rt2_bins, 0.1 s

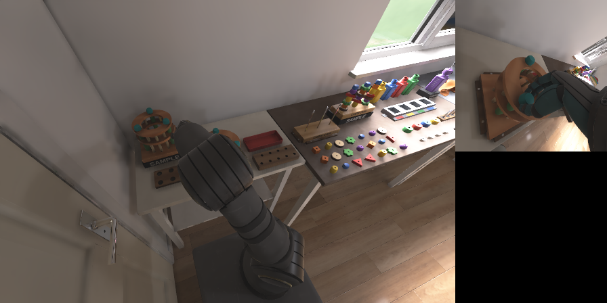R 500 36 168, 0 1 -100, 60 -80 -1, 21, tips 13 22 104, 20 56 105, 6 55 106. Base. Camera 12 133 742, 61 -22 -76, -34 -94 0

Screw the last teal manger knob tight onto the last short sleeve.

0 128 128 128 127 128 115 238 128 128 128 128 128 128 128 128 128 128 128 128
